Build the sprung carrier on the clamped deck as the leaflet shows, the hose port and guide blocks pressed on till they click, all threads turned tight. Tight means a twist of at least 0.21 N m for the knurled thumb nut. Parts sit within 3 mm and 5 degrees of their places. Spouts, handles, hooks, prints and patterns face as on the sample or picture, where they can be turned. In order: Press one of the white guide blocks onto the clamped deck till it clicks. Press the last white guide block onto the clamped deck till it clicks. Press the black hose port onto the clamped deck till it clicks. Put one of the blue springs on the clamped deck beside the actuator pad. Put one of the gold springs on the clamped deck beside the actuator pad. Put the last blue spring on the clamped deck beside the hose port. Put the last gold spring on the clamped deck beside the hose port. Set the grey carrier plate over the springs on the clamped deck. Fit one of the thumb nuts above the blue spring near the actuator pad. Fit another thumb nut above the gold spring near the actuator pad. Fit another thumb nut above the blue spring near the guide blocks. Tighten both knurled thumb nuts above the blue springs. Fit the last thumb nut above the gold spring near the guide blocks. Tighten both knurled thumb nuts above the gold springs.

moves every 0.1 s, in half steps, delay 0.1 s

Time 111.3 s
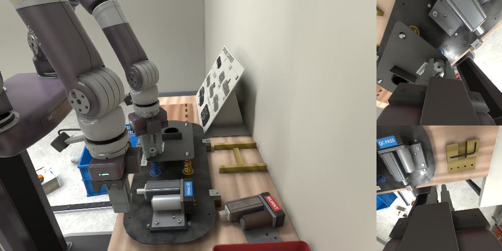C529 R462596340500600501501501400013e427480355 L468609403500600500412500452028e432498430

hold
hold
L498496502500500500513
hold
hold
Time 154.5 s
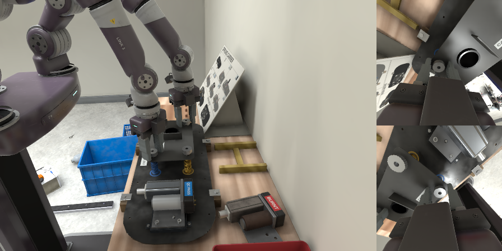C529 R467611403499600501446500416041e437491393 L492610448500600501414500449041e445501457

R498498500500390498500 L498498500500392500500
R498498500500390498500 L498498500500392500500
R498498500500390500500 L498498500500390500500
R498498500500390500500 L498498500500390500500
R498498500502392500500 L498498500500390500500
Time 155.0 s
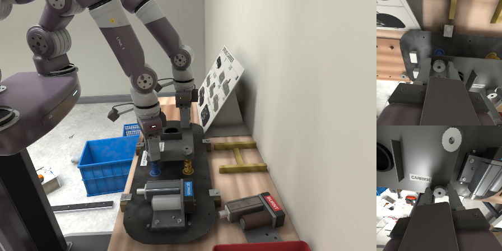C529 R467611403499600501545501411041e437491393 L492610448500600500500500400041e445502457

R498498500500390500500 L498498500500390500500
R498498500500390500500 L498498500500390500500
R498498502500390500500 L498498502500390498500
R498500500500390498500 L498498502500390498500
R498500500502390498500 L498498500500390500500
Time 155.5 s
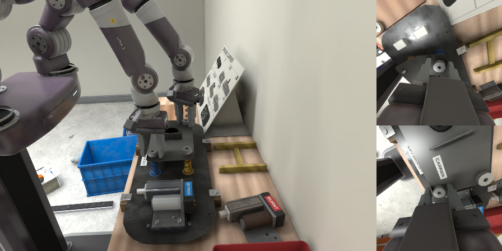C529 R467611403499600501600501494041e437491393 L492610449500600500586500449041e445501457

R498498500502390500500 L498498500500390500500
R498498500500390500500 L498498500500390500500
R498498500500390498500 L498498500500392500500
R498498500500390498500 L500498500500392500500
R498498500500390500500 L498498500500390498500
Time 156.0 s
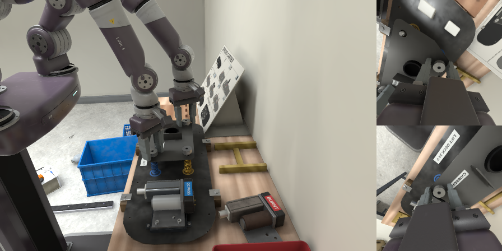C529 R467611403499600501556500583041e437491393 L492610449500600500588500548041e446501457

R498498500500394500500 L498498500500394498500
R498500500500428500500 L498498500500426500500
R498500502500472500500
L498498500500496500500
hold
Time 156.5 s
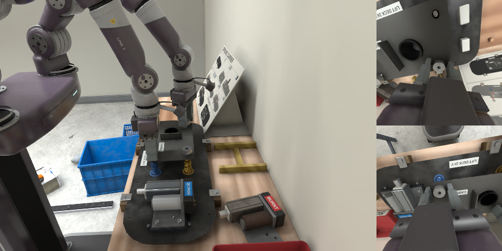C529 R467611403499600500496500600041e437491393 L492610448500600500542500591041e445501457

R498498500502502498475 L498498500500500500475
hold
R498498500500500500500
hold
R498498500500502500500 L498498500500504500500
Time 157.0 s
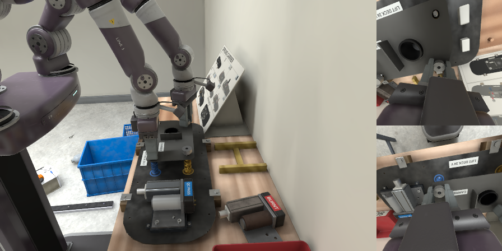C529 R467611403499600501496499600028e437491393 L492610448500600500542500591028e445501457

R498498500500538500500 L498498500500538500500
R498498500498582500500 L498498500500580498500
R498498500498604500500 L498500500500604498500
R498498500498608500500 L498500500500608500500
R498498502498610502500 L498500500500610500500
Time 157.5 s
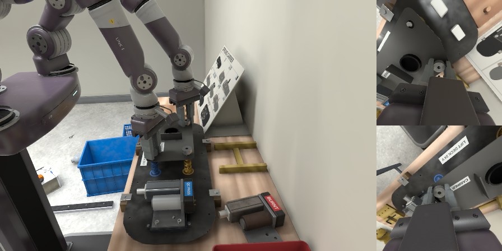C529 R467611403499600501545499589028e437491393 L492610449500600500580500559028e445501457

R498498502500610502500 L498500500500610500500
R500498502500608502500 L498500500500610500500
R500498502500608502500 L498500500500610500500
R500498502500610502500 L498500500500608500500
R500498502500610502500 L496500499500608500500
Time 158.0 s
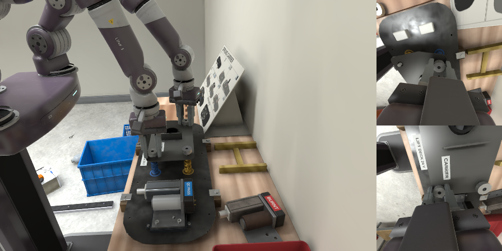C529 R467611403500600501600500497028e437491393 L492610449500600500588500452028e446502457

R500498502500610502500 L496500499500610500500
R500498502500608502500 L496500499500610500500
R500498502500610502500 L496500499500610500500
R500498502500610500500 L496500499500610500500
R500498500500610500500 L496500501500610500500
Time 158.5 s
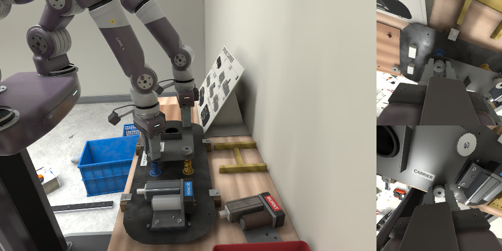C529 R466612403499600500557501418028e437491393 L493610448500600501514500401028e446502457

R500498500500608500500 L496500501500610500500
R500498500500608500500 L496500501500610500500
R500498500500610500500 L496500501500610500500
R500498500500610500500 L496500501500610500500
R500498500500610500500 L498500502500610500500
